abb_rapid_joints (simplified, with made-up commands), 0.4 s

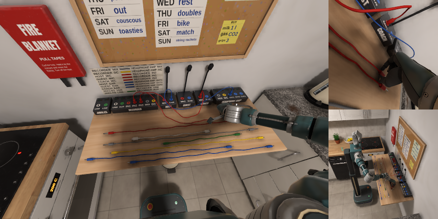R joints 77 75 -112 106 21 -51 60, 502 -421 939, 1 -43 -90, 100 0 1, 7, tips 14 31 124, 15 63 125, 7 44 74, -10 40 66, -21 39 60. Torso joints 826. Base. Head -7 52. Camera 127 -14 1541, 62 -7 -78, -12 -99 0
MoveAbsJ [76.8,74.7,-111.6,105.5,21.0,-51.1,60.3], v10, fine, tool0;
g_MoveTo 7.5;
Set_thumb [13.9,30.9,124.2];
Set_index [15.4,63.1,125.0];
Set_middle [6.7,43.6,74.3];
Set_ring [-10.1,40.0,66.0];
Set_little [-21.2,39.0,59.5];
Set_torso [826.4];
Set_base [0.0,0.0,0.0];
Set_head [-6.9,51.6];

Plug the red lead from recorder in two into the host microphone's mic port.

MoveAbsJ [76.4,74.5,-111.6,104.9,20.7,-50.6,60.7], v10, fine, tool0;
g_MoveTo 3.3;
Set_thumb [15.8,35.9,123.0];
Set_index [15.9,59.3,123.9];
Set_middle [6.6,43.7,72.9];
Set_ring [-10.2,40.2,65.4];
Set_little [-21.2,39.3,59.3];
Set_base [0.0,-0.1,0.0];
